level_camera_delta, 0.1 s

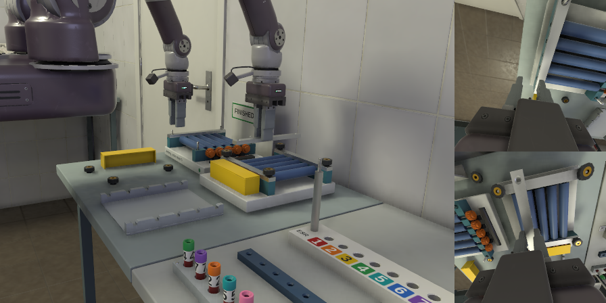R 92 212 976, 1 100 -1, 52 -1 -85, 17. L -145 239 1247, 0 100 0, 52 0 -85, 32. Base. Camera 339, 1 25 97, 100 -3 0

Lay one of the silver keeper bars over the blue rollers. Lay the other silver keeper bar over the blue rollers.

R460495550501500501483 L500500500500500500500 B500500500
